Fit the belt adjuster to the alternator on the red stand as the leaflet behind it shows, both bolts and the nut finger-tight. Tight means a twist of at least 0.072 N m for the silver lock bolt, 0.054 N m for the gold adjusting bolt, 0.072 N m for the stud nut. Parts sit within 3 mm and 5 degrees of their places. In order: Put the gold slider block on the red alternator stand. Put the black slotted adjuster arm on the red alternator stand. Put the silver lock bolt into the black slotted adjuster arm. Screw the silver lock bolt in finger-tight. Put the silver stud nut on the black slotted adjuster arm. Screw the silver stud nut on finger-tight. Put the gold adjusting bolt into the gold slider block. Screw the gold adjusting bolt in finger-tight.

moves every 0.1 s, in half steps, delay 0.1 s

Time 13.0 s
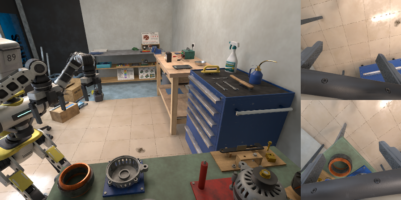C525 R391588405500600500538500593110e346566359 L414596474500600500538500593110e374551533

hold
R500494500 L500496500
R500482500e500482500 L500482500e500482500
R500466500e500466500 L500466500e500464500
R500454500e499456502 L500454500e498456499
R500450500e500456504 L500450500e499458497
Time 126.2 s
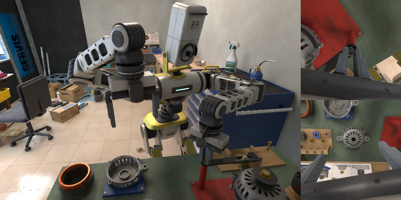C525 R490560347500600500594500535110e441536390 L547611358500600500439500580012e602564404

L502500501500594500500
L502500501500558500500
hold
L502500501500504500500
hold
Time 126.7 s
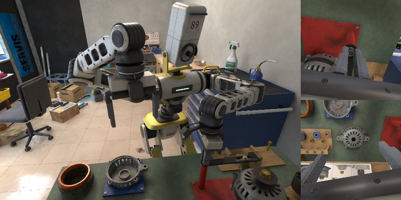C525 R490560347500600500594500535110e441536390 L547611358500600500499500600012e602565404

hold
L502500501501538498500
L502500501501578498500
L502500501500592500500
L500500500500586500500
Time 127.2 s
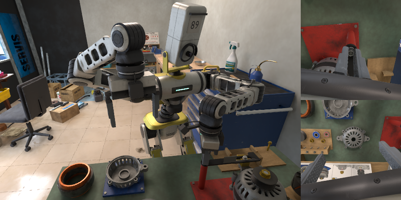C525 R490560347500600500594500535110e441536390 L547611358500600500536500593012e603565404

L500500500500554500500
L499500502500522500500
hold
hold
L500500500503500499514
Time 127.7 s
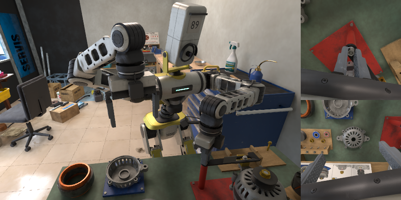C525 R490560347500600500594500535110e441536390 L547611358500600499564501577014e603566404

L500500500503500499510
L502496501500500500500
L514476508498496499500
L531458515500494500500
L556474527499492502500
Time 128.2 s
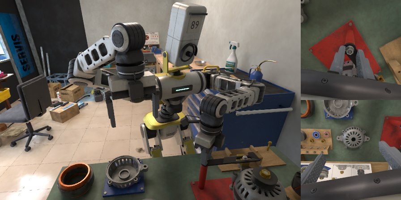C525 R490560347500600500594500535110e441536390 L549609359501600500563500577024e603564405

L577502538500490500500
L588516545502490501500
L589518546502490501500
L588518545500490500500
L588518545501490498500
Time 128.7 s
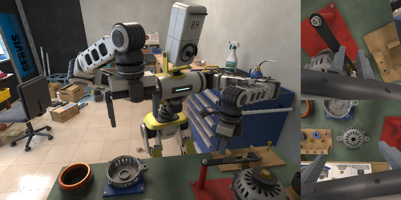C525 R490560347500600500594500535110e441536390 L569608369500600499556501583024e625565413

L588518543503490499500
L590518544502490501500
L588518545500492500500
L588518545501492498500
L588518545503490499500
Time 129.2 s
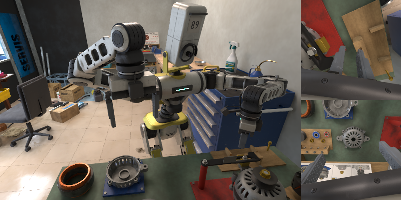C525 R490560347500600500594500535110e441536390 L595614383500600499548501588024e648571435

L588516545502490501500
L586516542500490500500
L586516542501490498500
L588516545501490498500
L588516545500490500500
